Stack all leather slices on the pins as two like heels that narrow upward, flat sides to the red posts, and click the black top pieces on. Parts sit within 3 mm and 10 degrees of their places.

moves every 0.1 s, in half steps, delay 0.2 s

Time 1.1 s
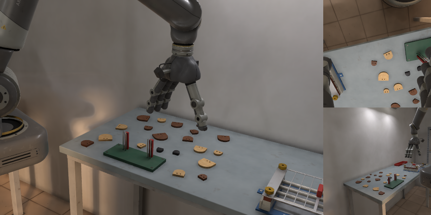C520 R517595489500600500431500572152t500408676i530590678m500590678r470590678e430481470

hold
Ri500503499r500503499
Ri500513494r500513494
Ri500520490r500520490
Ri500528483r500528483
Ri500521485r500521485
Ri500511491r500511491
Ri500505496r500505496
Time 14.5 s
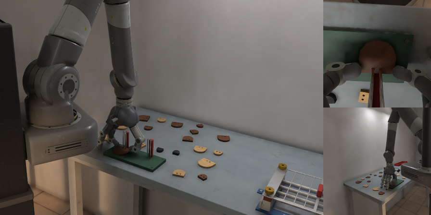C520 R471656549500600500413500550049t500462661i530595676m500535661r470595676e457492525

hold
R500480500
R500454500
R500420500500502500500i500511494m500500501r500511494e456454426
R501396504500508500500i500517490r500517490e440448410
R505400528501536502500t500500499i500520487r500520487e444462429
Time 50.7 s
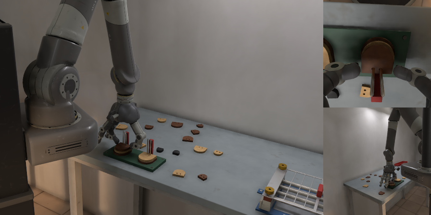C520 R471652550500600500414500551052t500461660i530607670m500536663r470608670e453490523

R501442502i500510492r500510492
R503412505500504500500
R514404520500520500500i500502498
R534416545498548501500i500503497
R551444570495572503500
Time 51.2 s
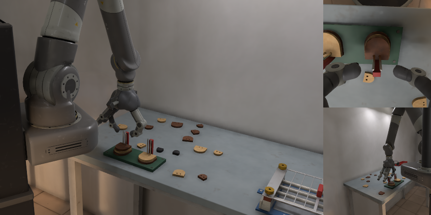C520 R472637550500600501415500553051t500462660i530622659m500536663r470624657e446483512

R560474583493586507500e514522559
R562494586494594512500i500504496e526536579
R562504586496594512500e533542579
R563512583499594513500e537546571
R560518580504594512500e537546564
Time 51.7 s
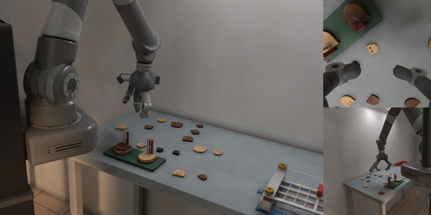C520 R486627570493600498475500597051t500462660i530622659m500536663r470624657e446485518

R559524578508594511500e534546556
R559526578510592510500
R559530578511594509500
R556532578515594507500
R555534576515594504500
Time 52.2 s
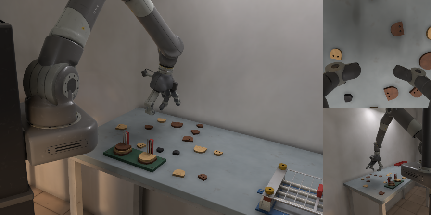C520 R502633593485598512560499580051t500462660i530622659m500536663r470624657e455498536

R555536576513594501500
R555542579509592499500
R555546583505586497500e466574574
R549544573505566497500e469576568
R535540554502536496500
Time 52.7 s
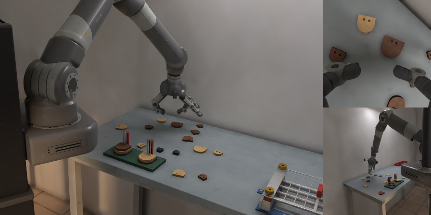C520 R517643615501596528600498504051t500462660i530622659m500536663r470624657e456511549

R522526528502514496500
R510512510
R503502501
hold
hold
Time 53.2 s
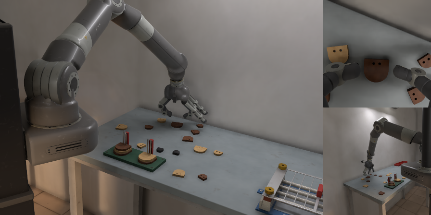C520 R524651625509596528598497479051t500462660i530622659m500536663r470624657e453526561

hold
hold
R502500499
hold
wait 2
R499516498
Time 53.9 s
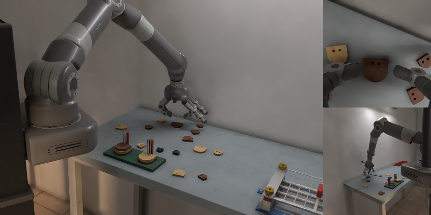C520 R525651625510596528598496479051t500462660i530622659m500536663r470624657e453526561

R498532497500502500500
R498534497
R500524500
R500516500
R500516500t500504498i500502498m500496498
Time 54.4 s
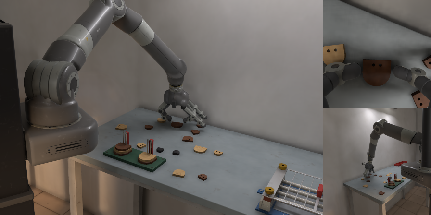C520 R524656625510596528598496479051t500462660i530622659m500536663r470624657e454528562

R500512500t500511498m500488498
R502508499t500503499i500502498m500496499r500499501
Ri500499500m500497499r500496503
Ri500499501r500496504
Rt500502498m500496497r500496504
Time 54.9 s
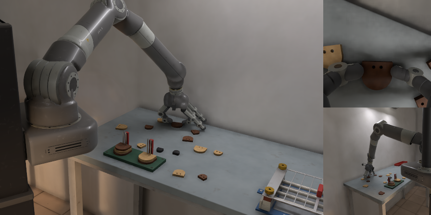C520 R524659625510595528598496479043t500466659i530621661m500532661r470624658e455530562

Ri500501499m500496498r500495504
Rt500505499m500494498r500498502
hold
R497498499t500506499i500498502m500493498
R497482499i500496503m500491497r500499501
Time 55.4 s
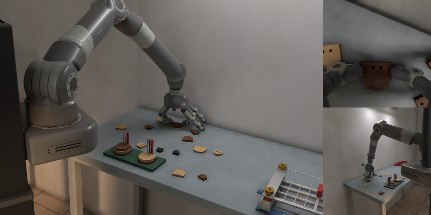C520 R525659625510596528598496479043t500466658i530618662m500532660r470618663e455530563

R498460497
R499428484501504502500t500507498m500489497r500498502
R493404469500508500500t500507497i500496502m500489496r500497502
R488400445498510501500t500508497i500495503m500488496
R484412424498512501500i500494504m500487495r500497502
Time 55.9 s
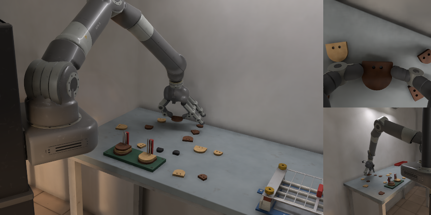C520 R524648622510595528597496477043t500466659i530614666m500532661r470616664e453524560

R481430406498512501500t500509497i500493504m500486495r500495504e461424444
R476446395498512501500t500509496i500493504m500485494r500494504
R476462388498512501500i500494503
R477476382498512501500t500510496i500495503m500484494r500498501
R474488382498512501500i500495503m500483493r500496502
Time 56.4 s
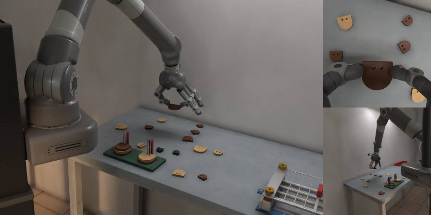C520 R519628599514595527594496466043t500466659i530604671m500532661r470609669e443502545

R474494382498514501500t500511496i500495502m500482493r500495503
R474502382498514501500t500511495i500496502m500482492r500494504
R476510381498512501500i500497502r500494503
R477516382498510501500
R476522392498510501500
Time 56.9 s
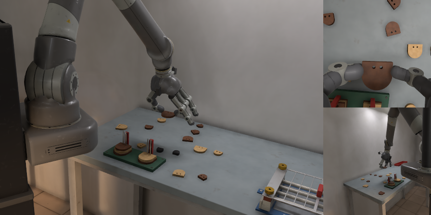C520 R512626567517595526589497455043t500466659i530597675m500532661r470603673e440487524

R481526416t500510496i500498501m500484494r500496502
R487524443t500511495i500499500m500483493r500496502
R495516472497502499500t500510496m500484494r500496502
Rt500507497i500498500m500489496r500497501
R498502501498500501500t500506498m500491497
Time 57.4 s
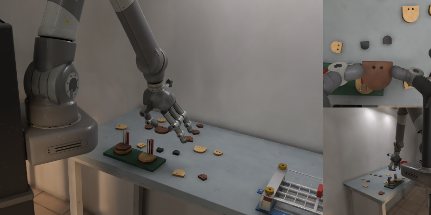C520 R507631544518595524586497450043t500466659i530595676m500532661r470597676e444482510

Ri500499500
R502500499i500501500
B499500500
B490500500
B476500500
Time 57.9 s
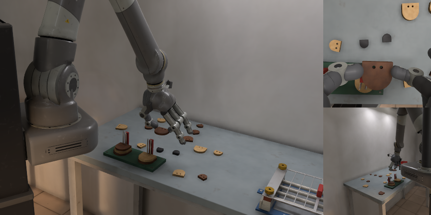C520 R507632544518596524586496450043t500466659i530594676m500532661r470594677e444482511

B465500501
B465500502
B475500502
hold
hold
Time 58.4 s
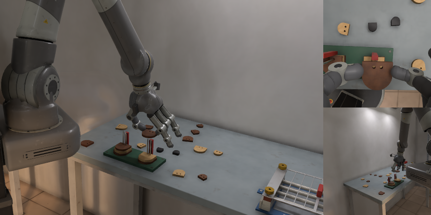C520 R495631535518596524586496449043t500466659i530595676m500532661r470594677e434482504

hold
hold
hold
hold
hold
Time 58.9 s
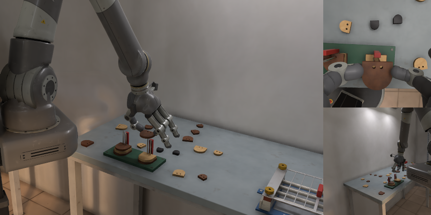C520 R494632535518596524586496450043t500466659i530595676m500532661r470594677e432482503

hold
R500508500
R501518502500502500500
R503520501
R500516500
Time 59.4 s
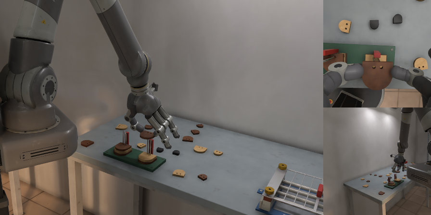C520 R494633535518596523586496449043t500466659i530595676m500532661r470594677e432482503

R499512498
R499508498
R500508500
R500508500
R500510500
